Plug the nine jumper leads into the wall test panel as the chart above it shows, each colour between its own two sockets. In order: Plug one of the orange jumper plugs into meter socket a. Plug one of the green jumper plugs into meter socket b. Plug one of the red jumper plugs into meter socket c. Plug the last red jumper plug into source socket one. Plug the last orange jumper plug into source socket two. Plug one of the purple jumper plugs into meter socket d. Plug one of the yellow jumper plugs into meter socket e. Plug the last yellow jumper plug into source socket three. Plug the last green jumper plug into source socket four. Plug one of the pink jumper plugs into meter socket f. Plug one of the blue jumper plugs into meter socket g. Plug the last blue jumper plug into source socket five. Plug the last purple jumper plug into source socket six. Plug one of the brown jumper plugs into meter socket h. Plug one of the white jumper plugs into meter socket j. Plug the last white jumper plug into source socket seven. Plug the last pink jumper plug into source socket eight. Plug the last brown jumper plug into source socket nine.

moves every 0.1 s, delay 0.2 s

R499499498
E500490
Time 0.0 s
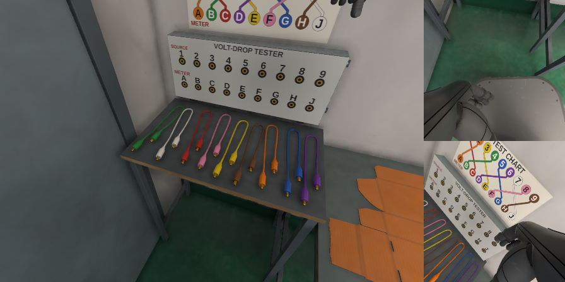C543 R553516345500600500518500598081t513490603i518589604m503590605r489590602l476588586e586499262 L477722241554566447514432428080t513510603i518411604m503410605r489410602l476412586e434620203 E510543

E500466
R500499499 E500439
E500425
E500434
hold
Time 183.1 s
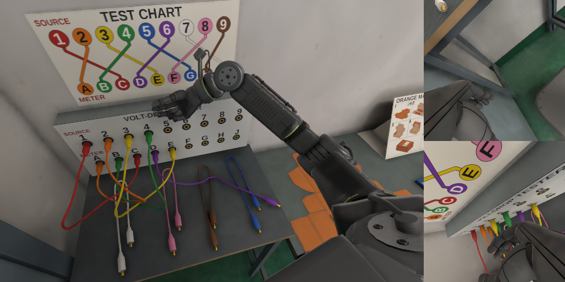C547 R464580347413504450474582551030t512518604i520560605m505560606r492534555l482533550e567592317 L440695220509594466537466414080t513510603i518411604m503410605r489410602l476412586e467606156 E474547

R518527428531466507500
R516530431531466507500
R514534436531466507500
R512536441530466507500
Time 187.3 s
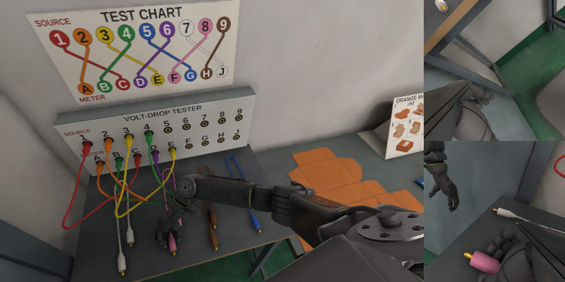C547 R466675300513589456404499471027t512520604i520559606m505558605r492534555l482533550e547614302 L440696220509594467537466414080t513510603i518411604m503410605r489410602l476412586e468606157 E474547

Rt501510497i499496498m500496498r500500497l501500498
R500499500t501508498i499496499
R500498500t500507498l501500498
R500496500t500508498i499495499m500495499r500500498l501500498
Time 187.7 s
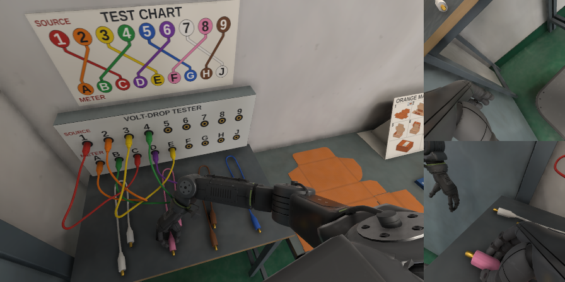C547 R466675300513589456404500471016t513525604i520554605m505554605r492534554l482533549e547614302 L440696220509594467537466414080t513510603i518411604m503410605r489410602l476412586e468606156 E474547

R500491500t500509498r500500498
R501486499r500500498l500500498
R501479499t501510497i500495499m500494498r500500498l500500498
R501476499t501511497i500494499r500500498
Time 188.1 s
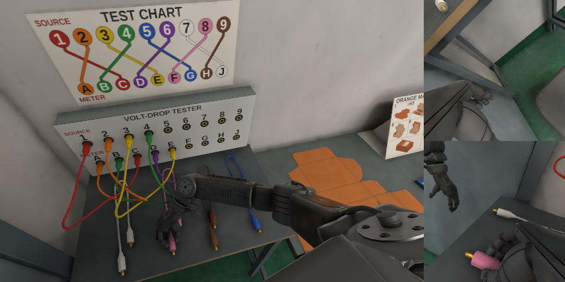C547 R466673300513589456404500471016t512525604i519553605m505554605r492534551l483533546e548613303 L440696220509594467537466414080t513510603i518411604m503410605r489410602l476412586e468606156 E474547

R500480499t501512496m499493497r500500498l500501498
Rt501514496i499493498m499492497r500501498
R500494499
Rl500501499
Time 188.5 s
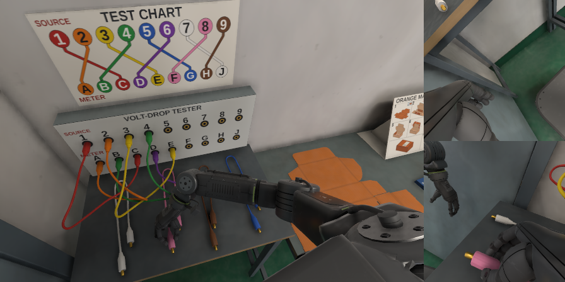C547 R466667300513589457404500471015t512526604i520553605m505553605r492533549l482533544e550612304 L440696220509594467537466414080t513510603i518411604m503410605r489410602l476412586e467606156 E474547

Rr500501499
hold
R501498499t502517494i499492497
R506494494497505499500t503524490i498489496m500488495r499501500
R513487489494511497500t503525490
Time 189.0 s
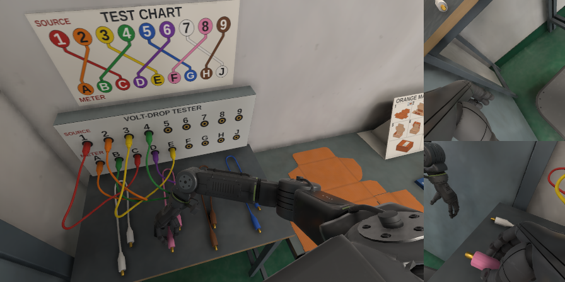C547 R466666300513589456404500471015t512525604i520552605m505553605r492535547l482535543e550612304 L440696220509594467537466414080t513510603i518411604m503410605r489410602l476412586e468606156 E474547

R523480483490519496500t503525489i498488495m500487494
R531474480486525495500t503525490m499487494r500501499e554494490
R536472480483530494500e561490487
R539472483480532494500
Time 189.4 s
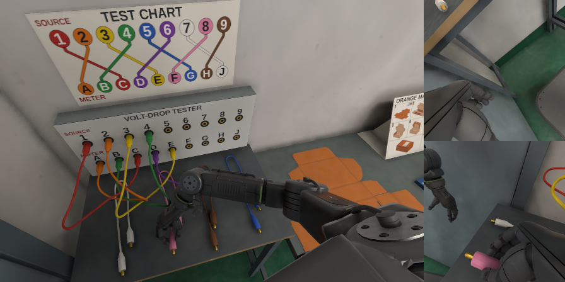C547 R470662296510586450402501483014t512526604i520552605m506553605r491536547l482535543e560612302 L441696220509594466537466414080t513510603i518411604m503410605r489410602l476412586e468606156 E474547

R539473489478534494500
R539475495476534494500
R538478503475533494500
R538481510474533495500
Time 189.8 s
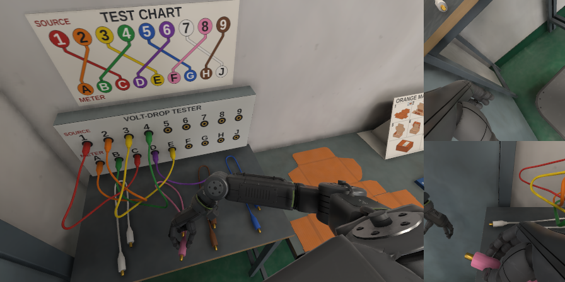C547 R481654291494574433402507516013t512526604i520551605m505553605r491536547l482535543e578607297 L440696220509594467537466414080t513510603i518411604m503410605r489410602l476412586e467606156 E474547

R536485517474532495500
R535487523473532495500
R533490527473531495500
R531491530472531495500
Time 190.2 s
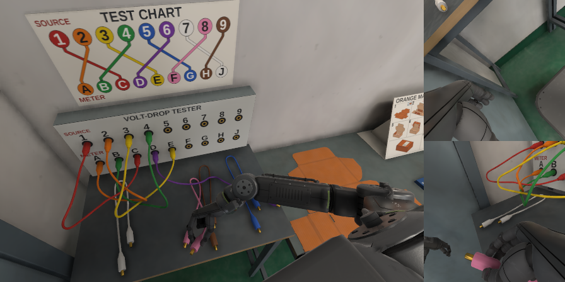C547 R491647294472555421413521545013t511526604i520551604m505553605r491536547l482535543e592599293 L440696220509594467537466414080t513510603i518411604m503410605r489410602l476412586e467606157 E474547

R528493531472530495500
R524493531471530495500
R520494531471530496500
R517495531471529496500t506525490i498489497
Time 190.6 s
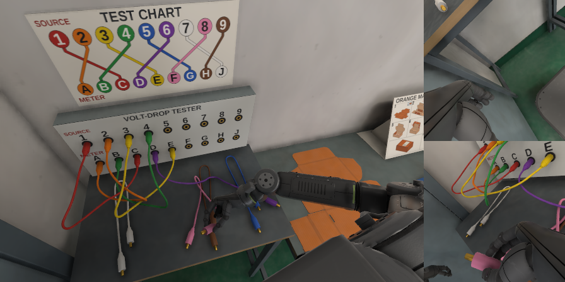C547 R500644303448533421433541562013t511526604i520551604m505553605r491536547l482535543e600592290 L440696220509594467537466414080t513510603i518411604m503410605r489410602l476412586e467606156 E474547

R513496532471529496500
R509497532471529496500
R505498532471529496500
R501499533471529496500
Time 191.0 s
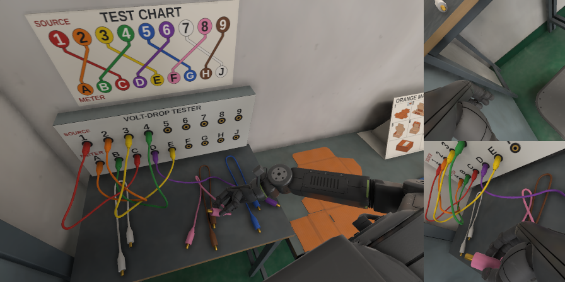C547 R504641313426513434455563563013t512526604i520552605m505553605r491536547l482535543e603589289 L440696220509594467537466414080t513510603i518411604m503410605r489410602l476412586e467606156 E474547

R496500534471529496500
R491501536471529496500
R486503537471529497500
R481504539471530497500e485500522
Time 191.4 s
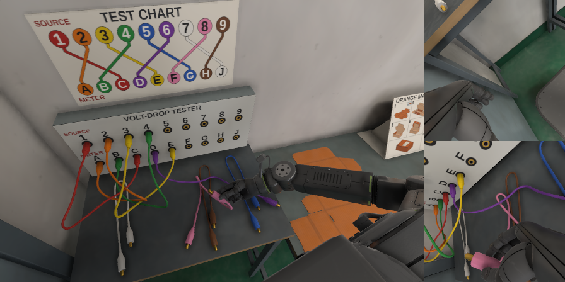C547 R504641325410499457475583551013t513527604i520552605m505553605r491536547l482535543e602587291 L440696220509594467537466414080t513510603i518411604m503410605r489410602l476412586e467606156 E474547

R474506540471530498500e480501527
R469507542472531499500e474500533
R466509543472531500500
R465511544473531501500
